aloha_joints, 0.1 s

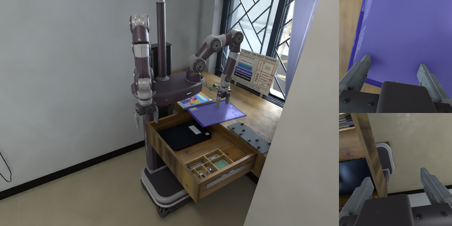R joints 24 -6 32 133 0 19 -24, 255 -276 1066, 1 0 -100, 0 -100 0, 94. L joints 78 41 27 124 0 -12 -73, 112 428 898, 0 0 -100, 8 -100 0, 93. Torso joints 824. Base. Camera 1085 -637 1696, -72 44 -54, 52 85 -1
[1.356, 0.721, 0.465, 2.159, -0.003, -0.205, -1.278, 0.99, 0.422, -0.099, 0.567, 2.327, -0.001, 0.337, -0.422, 1.00, 0.824, 0.000, 0.000, 0.000]

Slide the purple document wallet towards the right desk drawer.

[1.315, 0.722, 0.492, 2.178, -0.003, -0.252, -1.263, 1.00, 0.421, -0.099, 0.565, 2.327, -0.002, 0.339, -0.420, 1.00, 0.824, 0.000, 0.000, 0.000]
